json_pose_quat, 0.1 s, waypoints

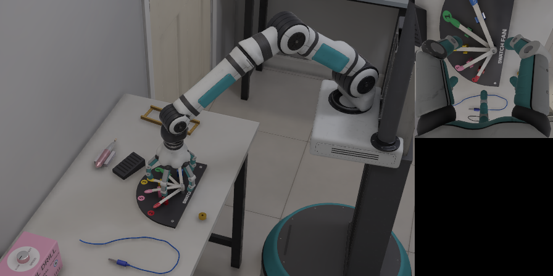R 570 383 896, 7 -6 -100, -52 85 -9, 122, tips 0 -71 147, 65 -21 147, 40 56 147, -40 55 147, -65 -21 147. Base. Camera 118 1764 2300, 18 -74 -65, -97 -24 0
{"arm": {"position": [0.570, 0.383, 0.896], "rotation": [0.027, -0.269, 0.962, -0.039], "gripper": 0.122, "thumb": [0.000, -0.071, 0.147], "index": [0.065, -0.021, 0.147], "middle": [0.040, 0.056, 0.147], "ring": [-0.040, 0.055, 0.147], "little": [-0.065, -0.021, 0.147]}, "base": [0.000, 0.000, 0.000]}

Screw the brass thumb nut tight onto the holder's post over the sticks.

{"arm": {"position": [0.558, 0.390, 0.900], "rotation": [0.046, -0.307, 0.950, -0.027], "gripper": 0.099, "thumb": [0.000, -0.061, 0.147], "index": [0.051, -0.016, 0.147], "middle": [0.032, 0.044, 0.147], "ring": [-0.032, 0.043, 0.147], "little": [-0.052, -0.017, 0.147]}}
